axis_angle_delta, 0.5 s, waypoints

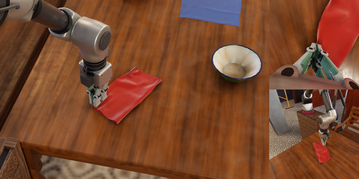R 523 494 779, 0 1 -100, 90 -44 0, 2. Camera 797 -333 1789, -13 65 -75, 98 20 1

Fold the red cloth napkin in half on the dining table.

position: 0.8 -0.2 3.1; rotation: 0.65 0.75 0.16 0.2; gripper: 0.0
